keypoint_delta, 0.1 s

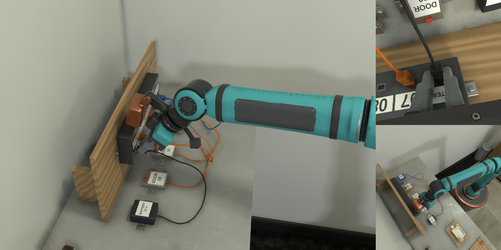R -107 711 767, -60 79 11, -17 0 -99, 16. Camera 849, 1 64 77, 100 -2 0

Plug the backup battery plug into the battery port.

R493501501494499486499499517
